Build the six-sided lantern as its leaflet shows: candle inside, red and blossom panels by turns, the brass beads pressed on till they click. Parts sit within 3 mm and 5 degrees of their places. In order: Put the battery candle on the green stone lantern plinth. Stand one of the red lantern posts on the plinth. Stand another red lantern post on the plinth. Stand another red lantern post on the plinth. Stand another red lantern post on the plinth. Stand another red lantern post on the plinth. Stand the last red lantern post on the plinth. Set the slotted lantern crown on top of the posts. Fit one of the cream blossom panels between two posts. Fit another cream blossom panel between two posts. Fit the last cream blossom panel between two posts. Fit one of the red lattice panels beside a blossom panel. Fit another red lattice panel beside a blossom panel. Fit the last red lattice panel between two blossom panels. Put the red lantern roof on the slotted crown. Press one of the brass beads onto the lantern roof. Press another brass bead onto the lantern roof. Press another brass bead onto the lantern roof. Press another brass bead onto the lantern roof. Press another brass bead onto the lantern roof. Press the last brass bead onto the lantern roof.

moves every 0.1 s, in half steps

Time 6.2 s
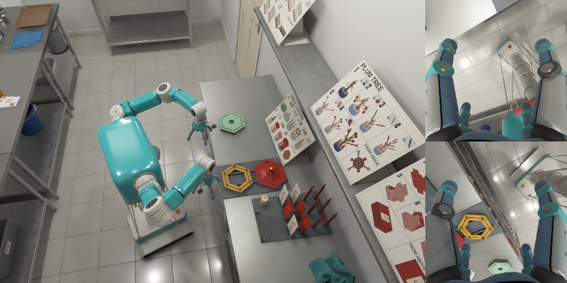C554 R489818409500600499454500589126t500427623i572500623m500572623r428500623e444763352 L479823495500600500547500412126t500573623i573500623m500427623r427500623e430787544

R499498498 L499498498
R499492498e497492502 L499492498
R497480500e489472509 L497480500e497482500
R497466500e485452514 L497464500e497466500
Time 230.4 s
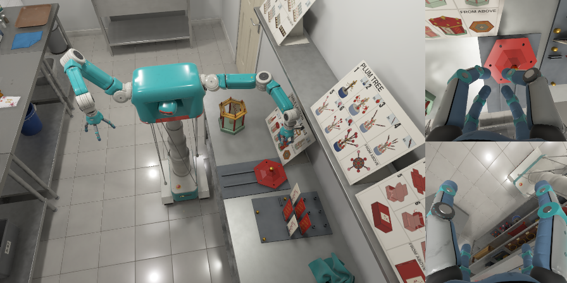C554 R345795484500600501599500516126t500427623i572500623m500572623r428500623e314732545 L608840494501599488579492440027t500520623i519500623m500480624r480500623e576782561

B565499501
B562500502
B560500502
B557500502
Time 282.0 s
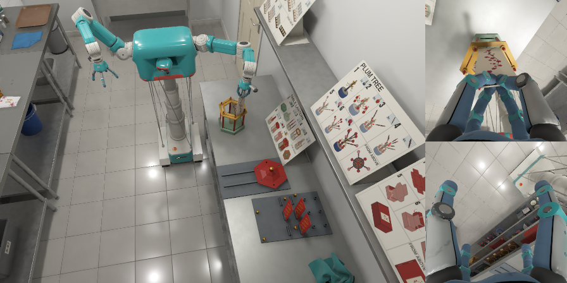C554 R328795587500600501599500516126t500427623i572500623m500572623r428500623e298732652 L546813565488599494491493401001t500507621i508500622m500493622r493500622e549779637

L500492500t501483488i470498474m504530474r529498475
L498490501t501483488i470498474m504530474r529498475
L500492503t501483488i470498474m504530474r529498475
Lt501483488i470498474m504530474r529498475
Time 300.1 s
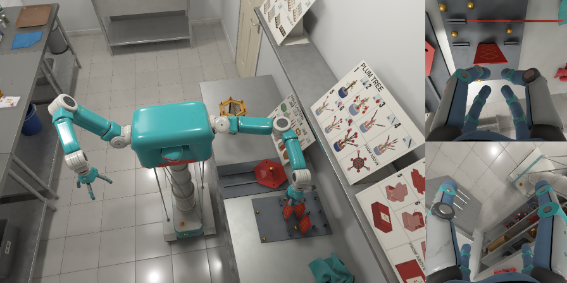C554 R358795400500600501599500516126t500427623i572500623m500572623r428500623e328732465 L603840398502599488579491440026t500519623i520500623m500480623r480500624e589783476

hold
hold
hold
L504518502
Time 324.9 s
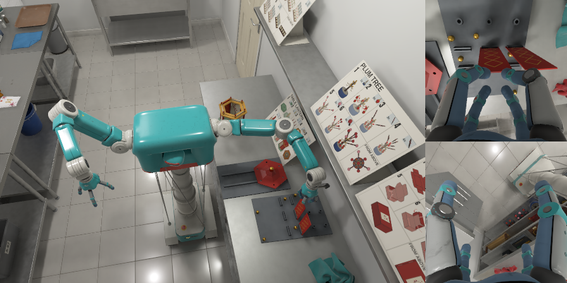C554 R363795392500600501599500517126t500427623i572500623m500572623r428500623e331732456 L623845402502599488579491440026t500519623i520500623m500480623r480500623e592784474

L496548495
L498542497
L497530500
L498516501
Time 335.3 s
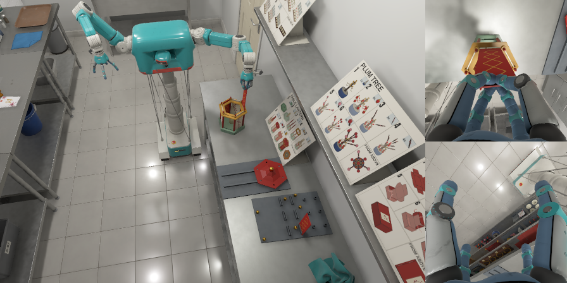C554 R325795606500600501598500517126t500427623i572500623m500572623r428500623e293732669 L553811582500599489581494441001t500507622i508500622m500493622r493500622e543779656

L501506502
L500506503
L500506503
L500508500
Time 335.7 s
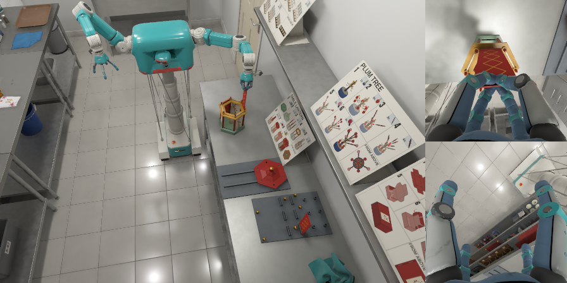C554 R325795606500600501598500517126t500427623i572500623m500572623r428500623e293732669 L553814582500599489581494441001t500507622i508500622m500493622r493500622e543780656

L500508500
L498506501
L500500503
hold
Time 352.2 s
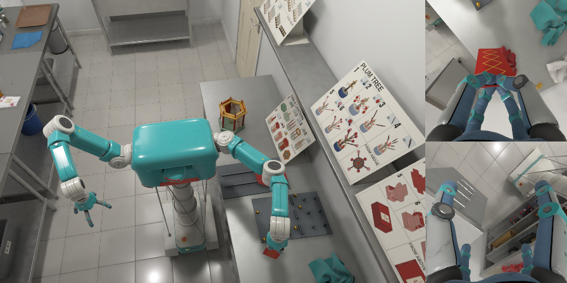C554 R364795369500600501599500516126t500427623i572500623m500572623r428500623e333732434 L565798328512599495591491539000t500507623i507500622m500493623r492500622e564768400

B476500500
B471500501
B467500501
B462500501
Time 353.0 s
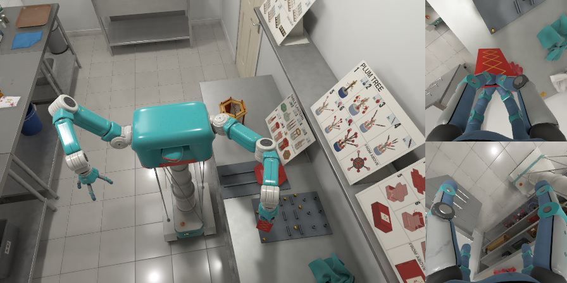C554 R359795402500600501599500516126t500427623i572500623m500572623r428500623e328732467 L559798362512599495591491539000t500507623i507500622m500493623r492500622e559768433

B444500502
B440500502
B437499502
B435499503
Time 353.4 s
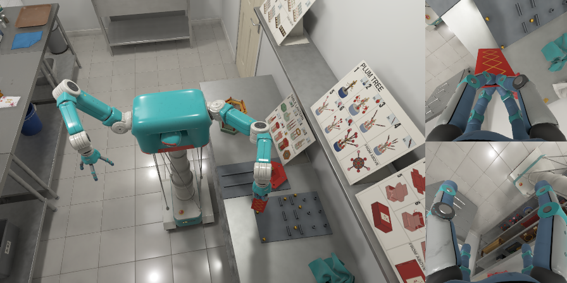C554 R355795428500600501599500516126t500427623i572500623m500572623r428500623e323732492 L555797388512599495591491540000t500507623i507500622m500493623r492500622e555768459

B433500501
Li470500473m500532474 B430500500
B430500500
B429500501
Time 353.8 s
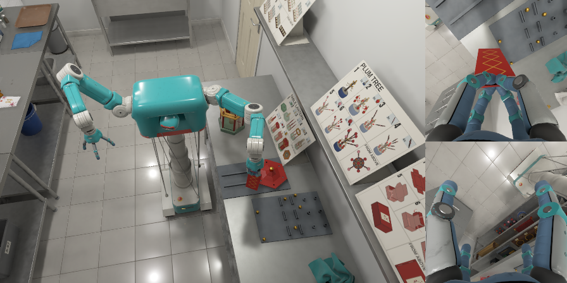C554 R350795455500600501599500517126t500427623i572500623m500572623r428500623e318732522 L551797416512599495591491540000t500507623i507500622m500493623r492500622e550768490

B427500501
B426500501
B427500501
B427500501
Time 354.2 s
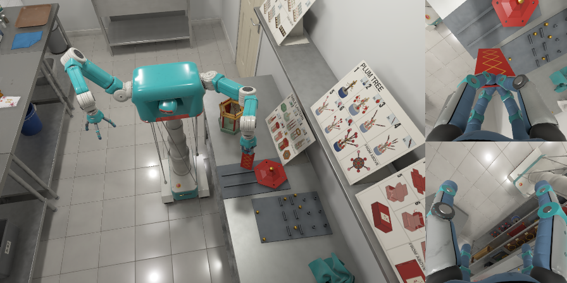C554 R345795486500600501599500517126t500427623i572500623m500572623r428500623e313732554 L546797447512599495591491540000t500507623i507500622m500493623r492500622e544768522

L500498500 B427500502
B428500502
B430500502
B431500501
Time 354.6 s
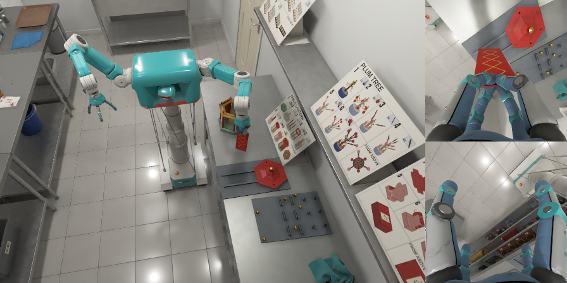C554 R339795522500600501599500517126t500427623i572500623m500572623r428500623e307732585 L540797483512599495591491540000t500507623i507500622m500493623r492500622e539768554

B433500501
B436500501
B438500501
B440500501
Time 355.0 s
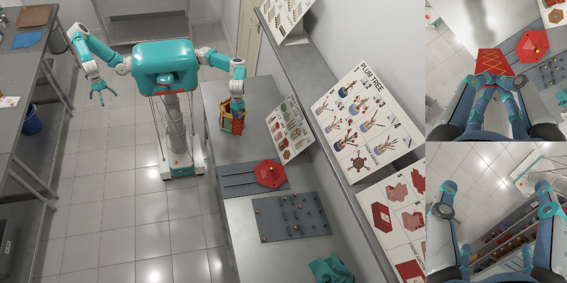C554 R335795547500600501599500517126t500427623i572500623m500572623r428500623e302732614 L536797508512599495591491540000t500507623i507500622m500493623r492500622e534768582

B444500501
B447500501
B451500502
B455499502
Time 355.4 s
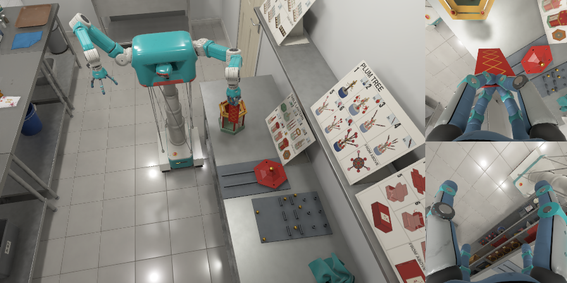C554 R331795571500600501599500517126t500427623i572500623m500572623r428500623e298732637 L531797533512599495591491541000t500507623i507500622m500493623r492500622e530768606

B459500501
B463500499
B467500499
Lt500479485i469500472 B471500499
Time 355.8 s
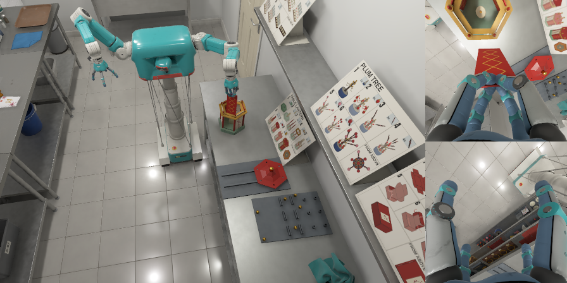C554 R328795588500600501598500518126t500427623i572500623m500572623r428500623e295732653 L529797551512599495591491541000t500507623i507500622m500493623r492500622e527768623

B477500499
B482500499
B486500499
B491500499
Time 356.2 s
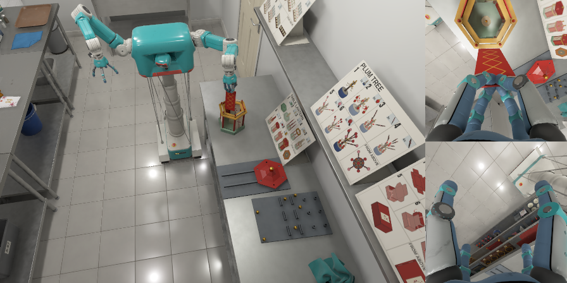C554 R326795598500600501598500518126t500427623i572500623m500572623r428500623e294732661 L527797561512599495591491541001t500507623i507500622m500493623r492500622e526768631

hold
hold
hold
hold
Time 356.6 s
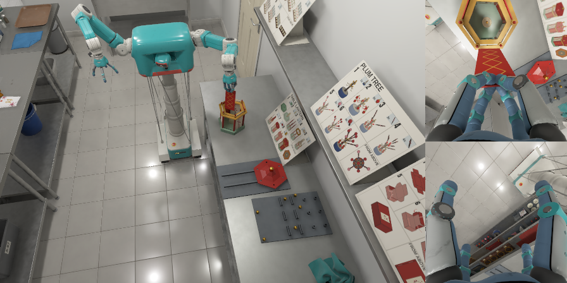C554 R326795598500600501598500518126t500427623i572500623m500572623r428500623e294732662 L527798561512599495591491541001t500507623i507500622m500493623r492500622e526768632

hold
hold
hold
hold
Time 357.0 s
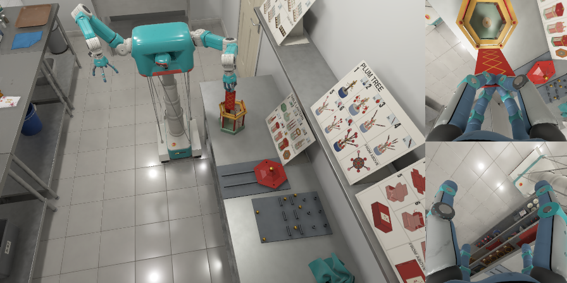C554 R326795599500600501598500518126t500427623i572500623m500572623r428500623e294732662 L527797562512599495591491541001t500507623i507500622m500493623r492500622e526768632

hold
hold
L501518502 B500500500
L506540501498498501500
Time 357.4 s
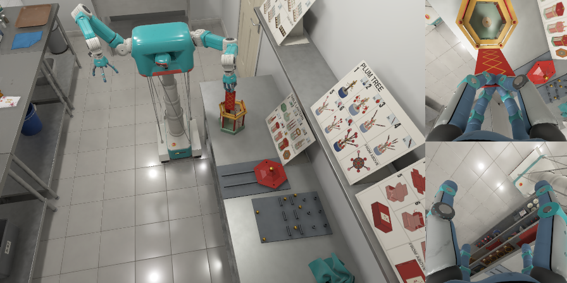C554 R326795599500600501598500518126t500427623i572500623m500572623r428500623e294732662 L527798562512599495591491541001t500507623i507500622m500493623r492500622e526769632

L506550501
L503546500
L501536502498500501500
L500524503
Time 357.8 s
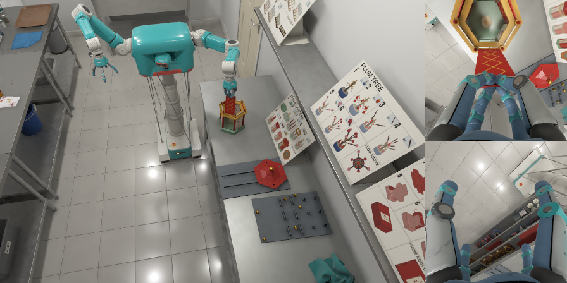C554 R326795599500600501598500518126t500427623i572500623m500572623r428500623e294732662 L528809561512599495590492542001t500507623i507500622m500493623r492500622e530775634

L500510503
hold
hold
L498498501
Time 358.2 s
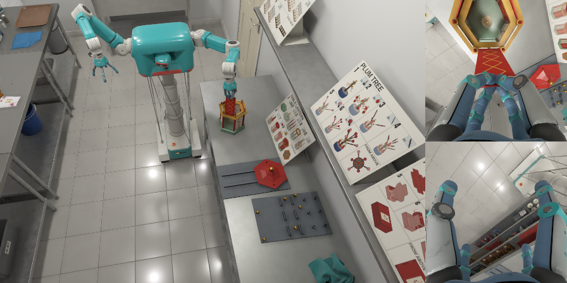C554 R326795599500600501598500518126t500427623i572500623m500572623r428500623e294732662 L528811561511599494590492542001t500507623i507500622m500493623r492500622e531775634

L500502500
L500506500
L500508500
L500508503i469500471m499531475
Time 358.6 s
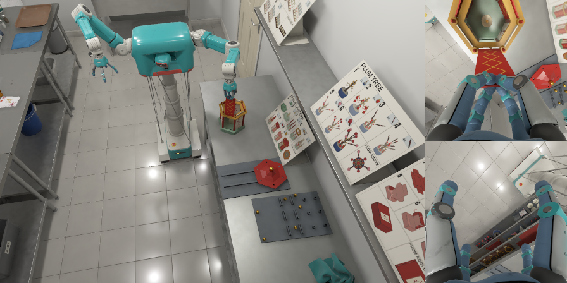C554 R326795599500600501598500518126t500427623i572500623m500572623r428500623e294732662 L528813561511599494590492542001t500507623i507500622m500493623r492500622e531776634

L500496503
hold
hold
hold
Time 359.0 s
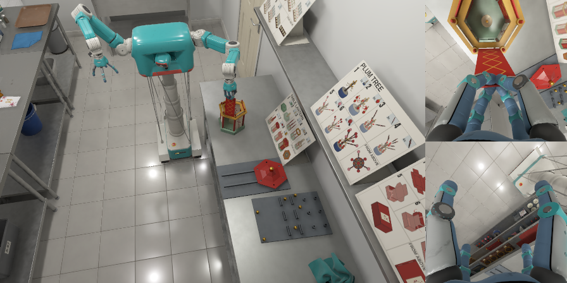C554 R326795598500600501598500518126t500427623i572500623m500572623r428500623e294732662 L528813561511599494590492542001t500507623i507500622m500493623r492500622e531776634

hold
hold
L501494502
L501490502
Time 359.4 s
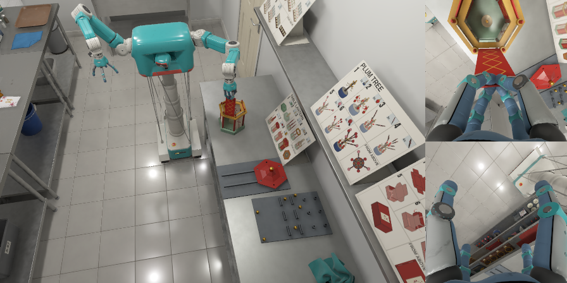C554 R326795599500600501598500518126t500427623i572500623m500572623r428500623e294732662 L528813561511599494590492542001t500507623i507500622m500493623r492500622e531776634

hold
hold
hold
hold
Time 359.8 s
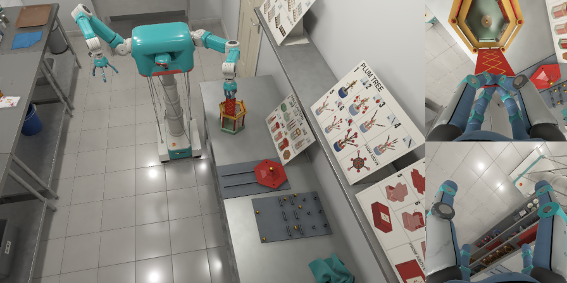C554 R326795599500600501598500518126t500427623i572500623m500572623r428500623e294732662 L528812561511599494590492542001t500507623i507500622m500493623r492500622e530776634

L497498502
hold
L500500503
L500502503
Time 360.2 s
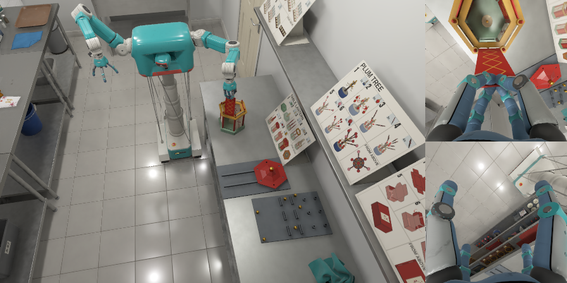C554 R326795599500600501598500518126t500427623i572500623m500572623r428500623e294732662 L528812561511599494590492542001t500507623i507500622m500493623r492500622e531776634

L500504503
L500506503
L501508502
L501508502
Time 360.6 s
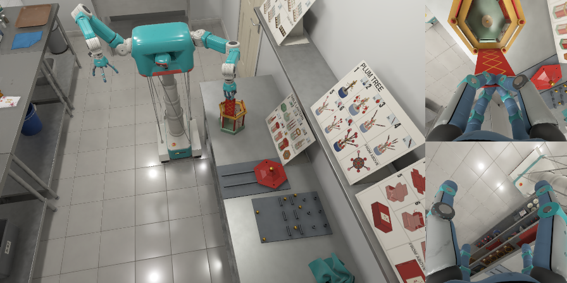C554 R326795599500600501598500518126t500427623i572500623m500572623r428500623e294732662 L528814561511599494590492542001t500507623i507500622m500493623r492500622e531777634

hold
hold
hold
L498520501
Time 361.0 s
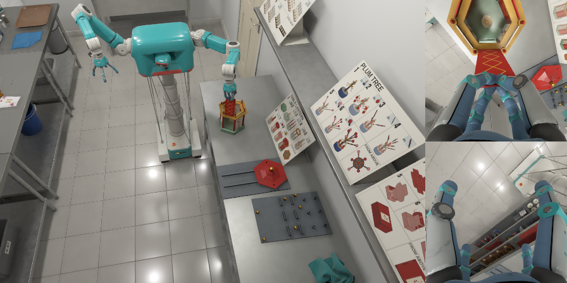C554 R326795599500600501598500518126t500427623i572500623m500572623r428500623e294732662 L528815561511599494590492542001t500507623i507500622m500493623r492500622e531777634

L498546501
L501560502
L501560502
L500562503
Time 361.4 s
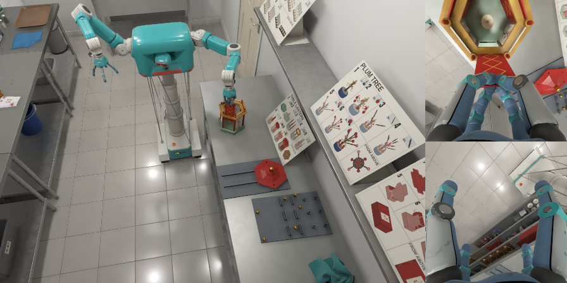C554 R326795599500600501598500518126t500427623i572500623m500572623r428500623e294732662 L528827561512599494590492542001t500507623i507500622m500493623r492500622e533783635

L500562503
L498562501
L498560501
L500550503
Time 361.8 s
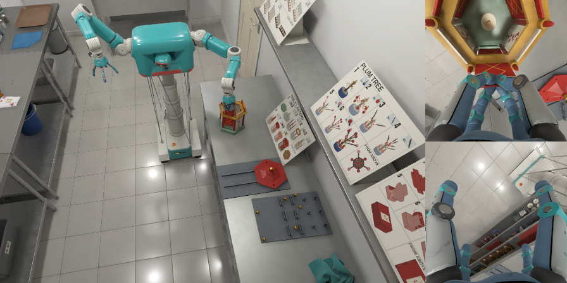C554 R326795599500600501598500518126t500427623i572500623m500572623r428500623e294732662 L528842562512599494590492542001t500507623i507500622m500493623r492500622e534790636

L500536503
L498518501
Li468500470m499531475
hold
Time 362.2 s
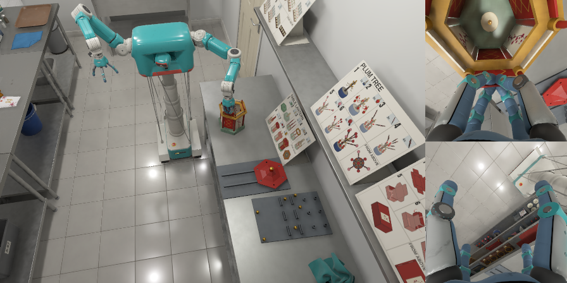C554 R326795599500600501598500518126t500427623i572500623m500572623r428500623e294732662 L528847562512599494591492542001t500507623i507500622m500493623r492500622e534792636

hold
L501498502
L501502502
L501506502
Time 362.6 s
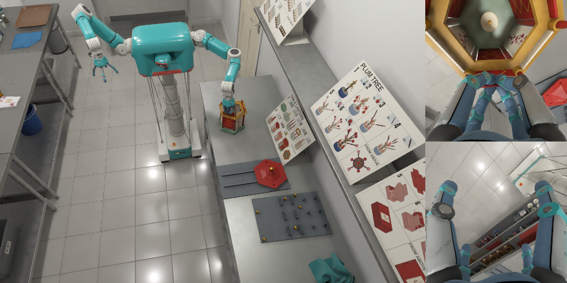C554 R326795599500600501598500518126t500427623i572500623m500572623r428500623e294732662 L528847562512599494590492542001t500507623i507500622m500493623r492500622e534792636

L498508501
L498506501
L498506501
L500506503
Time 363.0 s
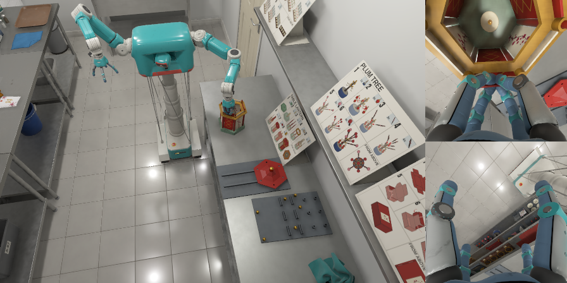C554 R326795599500600501598500518126t500427623i572500623m500572623r428500623e294732662 L528849561512599494590492542001t500507623i507500622m500493623r492500622e534793636

L500506503
L501506502
L500506500
L498506501m499531475
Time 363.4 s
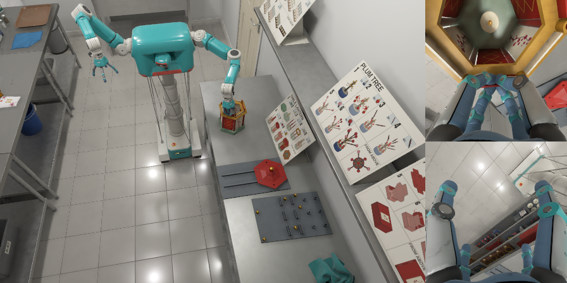C554 R326795599500600501598500518126t500427623i572500623m500572623r428500623e294732662 L528851562512599494590492542001t500507623i507500622m500493623r492500622e534794636

L500506503m499531475
L500504503m499531475
Lm499531475
Lm499531475
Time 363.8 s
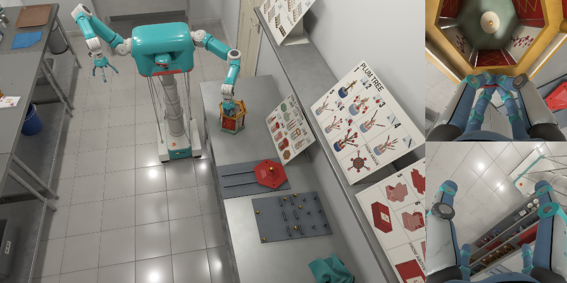C554 R326795599500600501598500518126t500427623i572500623m500572623r428500623e294732662 L528853562512599494590492542001t500507623i507500622m500493623r492500622e534795636

Li468500469m499531475
Lm499531475
Lt500489494i481500487m499517490r517500489
Lt500501500i499500500m500501500r501500500
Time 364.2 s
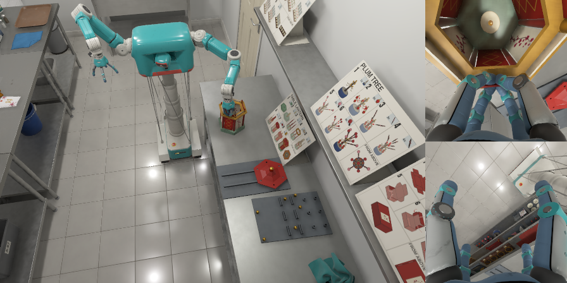C554 R326795599500600501598500518126t500427623i572500623m500572623r428500623e294732662 L528853562512599494591492542001t500507623i507500622m500493623r492500622e534795636

Lt500502500i502500500m500499500r499500500
Lt500502500i503500500m500497500r497500500
Lt500503499i503500499m500497499r497500499
Lt500508499i508500499m500491499r492500499
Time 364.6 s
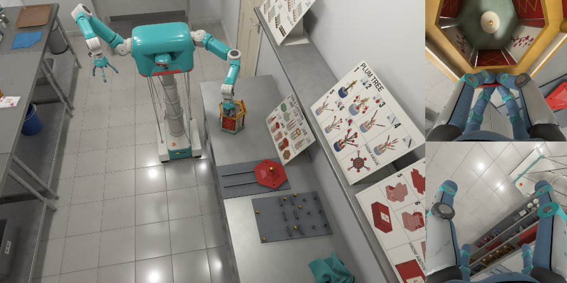C554 R326795599500600501598500518126t500427623i572500623m500572623r428500623e294732662 L528853562512599494590492542007t500510623i511500623m500489624r489500623e534795636

L500496500t500518499i518500499m500482498r482500499
L500494500t500518500i518500500m500481499r482500500
L500478503t500512501i513500501m500487501r487500501
L500450503m500494501r494500501
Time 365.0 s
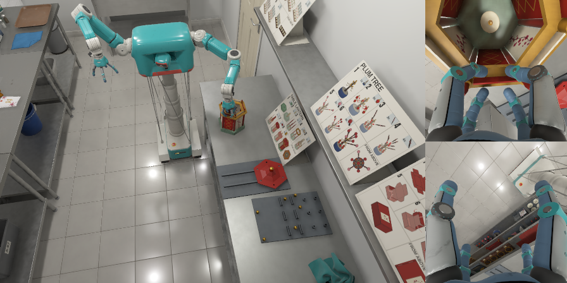C554 R326795599500600501598500518126t500427623i572500623m500572623r428500623e294732662 L528852562512599494591492542038t500526623i525500622m500475622r475500622e534794636

L515438516501504502500
L540450545502510503500
L561466567505514504500
L572480578505516504500
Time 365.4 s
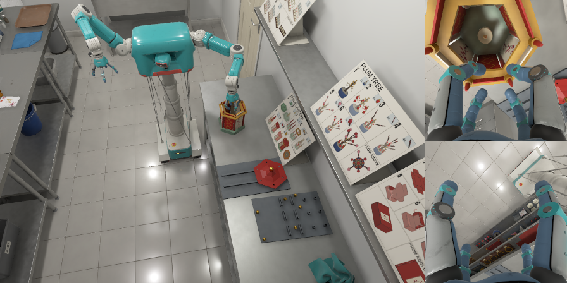C554 R326795599500600501598500518126t500427623i572500623m500572623r428500623e294732662 L535841570509599495593493536044t500529623i528500623m500471623r471500623e541789644

L575488581504518505500
L574490580504518505500
L572496578505518506500
L574506580505520506500
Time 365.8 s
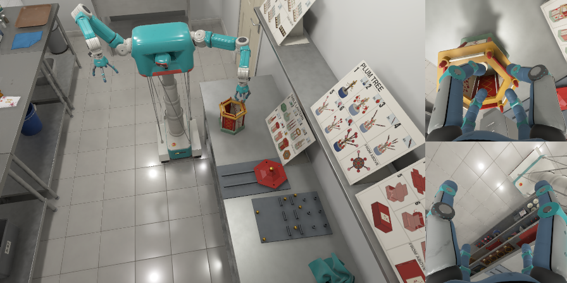C554 R326795599500600501598500518126t500427623i572500623m500572623r428500623e294732662 L552839588505600497597496522044t500529623i528500623m500471623r471500623e550786661

L571514576504518505500
L566520573504516505500
L555520561504514505500
L542514546502512503500
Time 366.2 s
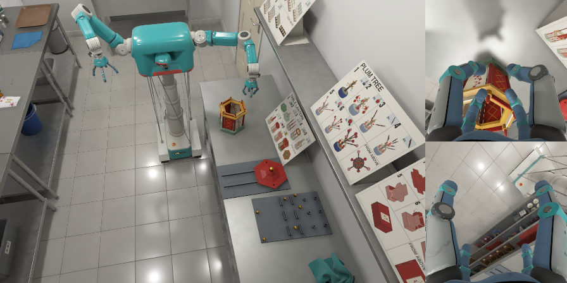C554 R326795599500600501598500518126t500427623i572500623m500572623r428500623e294732662 L566843603501600500600499510044t500529623i528500623m500471623r471500623e554784674

L528508529501508502500
L511502514
hold
hold
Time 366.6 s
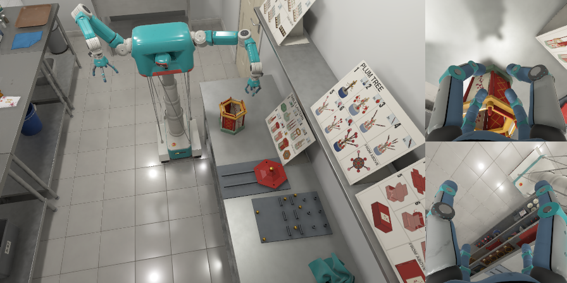C554 R326795599500600501598500518126t500427623i572500623m500572623r428500623e294732662 L569845607500600500600500506044t500529623i528500623m500471623r471500623e554784677

hold
B502500500
B507500500
B514500500
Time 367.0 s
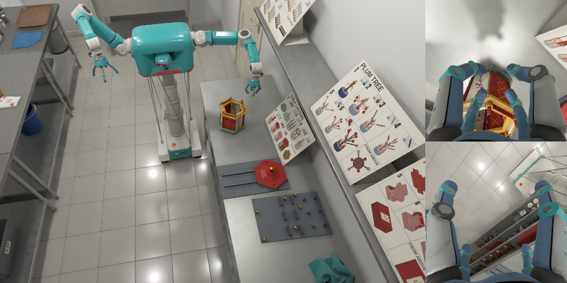C554 R326795598500600500598500518126t500427623i572500623m500572623r428500623e294732661 L569845606500600500600500506044t500529623i528500623m500471623r471500623e555784676

B522500500
B530500500
B537500500
B543500500
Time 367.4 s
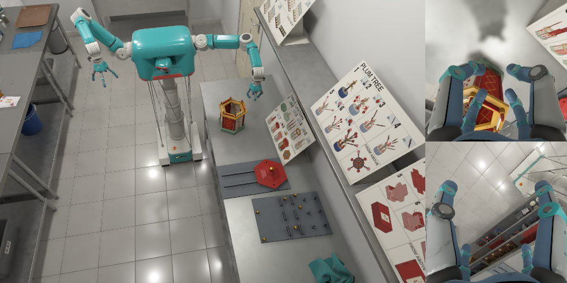C554 R328795585500600500598500518126t500427623i572500623m500572623r428500623e296732648 L572845593500600500600500506044t500529623i528500623m500471623r471500623e557784663

B549500500
B555500501
B559500501
B564500501
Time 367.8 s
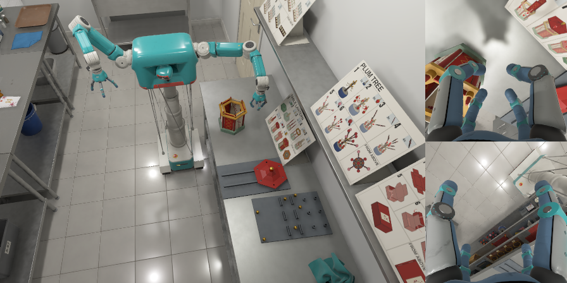C554 R333795561500600501598500518126t500427623i572500623m500572623r428500623e301732625 L576845570500600500600500506044t500529623i528500623m500471623r471500623e561784640

B566500501
B568500501
B571500501
B570500501
